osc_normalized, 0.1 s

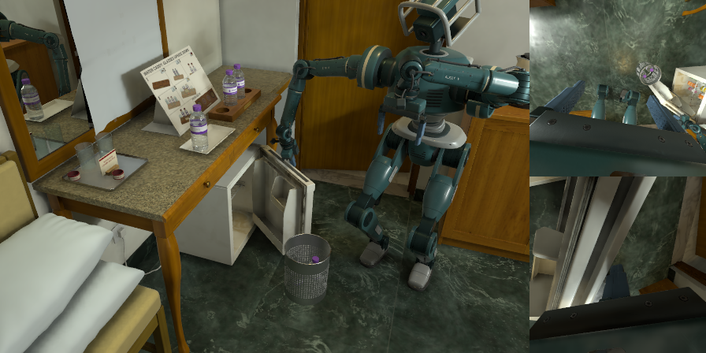R 91 -557 490, -31 8 -95, -91 -31 27, 0. L 474 81 993, 0 0 -100, 0 -100 0, 110. Base. Camera 1659 496 1580, -67 -53 -53, -62 79 0

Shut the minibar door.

[0.100, -0.037, 0.005, -0.039, -0.120, 0.002, 1.00, 0.000, 0.000, 0.000, 0.000, 0.000, 0.000, -1.00, 0.000, 0.000, 0.000]
